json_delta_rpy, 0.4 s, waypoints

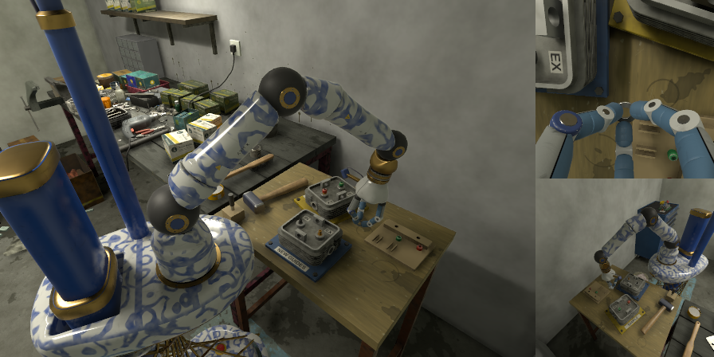R 555 7 85, -17 7 -98, 98 -2 -17, 11, tips 0 -11 146, 12 8 146, -14 7 147. Base. Camera 111 -560 708, 23 79 -56, 95 -31 -5

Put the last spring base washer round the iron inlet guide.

{"arm": {"position": {"x": -108.7, "y": 41.4, "z": 30.5}, "rotation": {"roll": -2.5, "pitch": -6.8, "yaw": 0.1}, "grip": 0.00, "thumb": {"thumb_x": 0.0, "thumb_y": 3.9, "thumb_z": -1.8}, "index": {"index_x": -5.0, "index_y": -3.1, "index_z": -2.4}, "middle": {"middle_x": 7.1, "middle_y": -3.4, "middle_z": -3.3}}, "base": {"forward": -0.1, "left": 0.0, "turn_left": 0.0}}
